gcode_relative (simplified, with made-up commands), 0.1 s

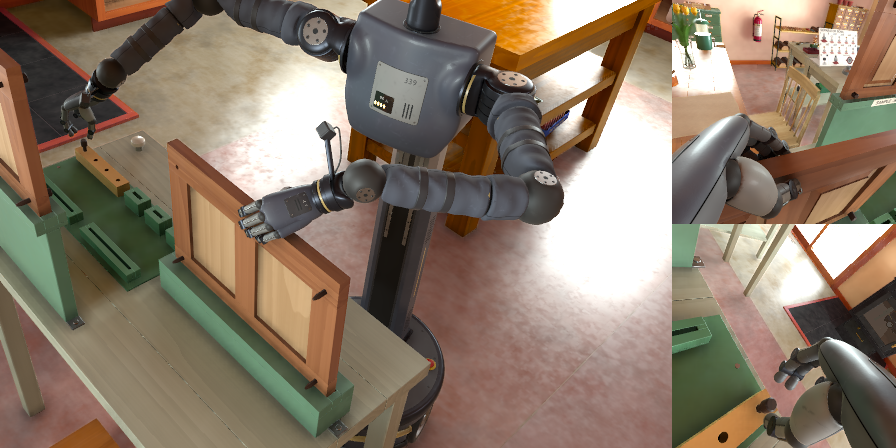R 335 -792 100, 0 0 -100, 27 -96 0, 35, tips 15 22 125, 24 72 126, 6 72 125, -10 40 66, -21 39 60. L 599 -40 380, -19 -69 -70, -94 32 -6, 18, tips 17 -34 123, 22 -68 126, 4 -67 126, -12 -66 122, -27 -64 109. Base. Camera 1399 510 1194, -69 -33 -65, -51 86 10

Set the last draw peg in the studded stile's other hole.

T1 G91 G1 X0.0 Y0.0 Z0.0 A0.0 B0.0 C0.0 S34.3
T2 G91 G1 X0.0 Y0.0 Z0.0 A0.0 B0.0 C0.0 S3.5
